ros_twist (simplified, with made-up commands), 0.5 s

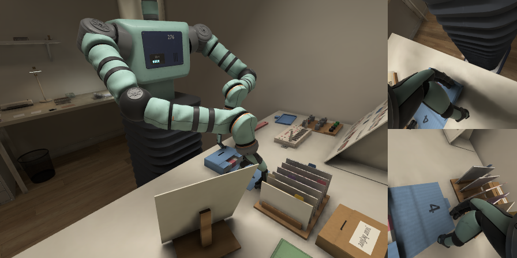R 507 -24 22, -30 -14 -94, 85 41 -33, 48, tips 12 9 104, 17 70 105, 3 70 105. L 343 93 62, 15 42 -90, 26 86 44, 61, tips 13 -3 104, 18 -77 105, 3 -76 105. Base. Camera 749 -455 422, -69 60 -41, 68 73 -6

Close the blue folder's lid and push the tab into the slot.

right_twist: {linear: {x: -0.015, y: -0.001, z: 0.045}, angular: {x: -0.02, y: 0.01, z: -0.01}}
right_gripper: {position: 0.036}
right_thumb: {thumb_x: 0.000, thumb_y: 0.000, thumb_z: 0.000}
right_index: {index_x: 0.002, index_y: -0.003, index_z: 0.000}
right_middle: {middle_x: 0.000, middle_y: 0.000, middle_z: 0.000}
left_twist: {linear: {x: -0.001, y: 0.001, z: 0.000}, angular: {x: 0.00, y: 0.00, z: 0.00}}
left_gripper: {position: 0.064}
left_thumb: {thumb_x: 0.000, thumb_y: 0.000, thumb_z: 0.000}
left_index: {index_x: 0.000, index_y: 0.002, index_z: 0.002}
left_middle: {middle_x: 0.000, middle_y: 0.000, middle_z: 0.000}
cmd_vel: {linear: {x: 0.000, y: 0.000}, angular: {z: 0.000}}
